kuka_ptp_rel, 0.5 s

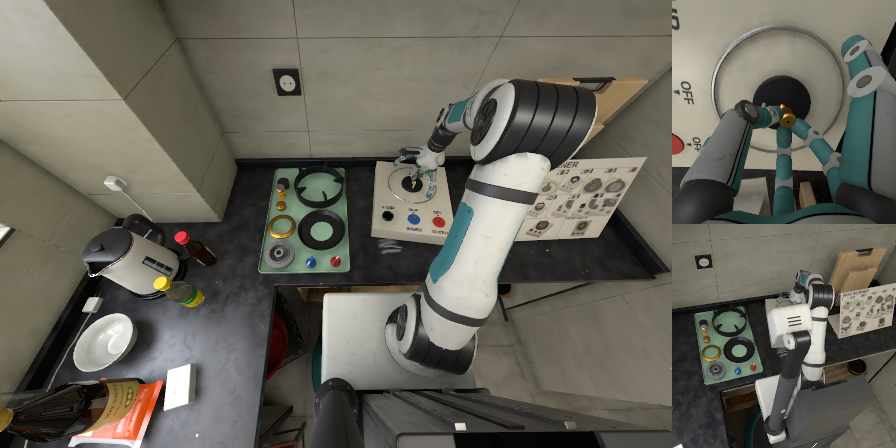R joints 16 30 96 8 51 31, 625 -131 124, 9 9 -99, 61 -79 -2, 10, tips 0 -14 146, 89 -29 145, 10 12 145, -6 8 143, -89 -28 145. Torso joints 587. Base. Camera 12 186 759, 53 0 -85, -1 -100 0

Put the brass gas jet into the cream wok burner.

PTP_REL {A1 1.69, A2 0.00, A3 0.74, A4 4.57, A5 -0.28, A6 -0.70}
GRIP(0.4)
SET_thumb({thumb_x 0.0, thumb_y 0.8, thumb_z -0.6})
SET_middle({middle_x 0.2, middle_y 0.7, middle_z 0.0})
SET_ring({ring_x -0.1, ring_y 0.1, ring_z -1.0})
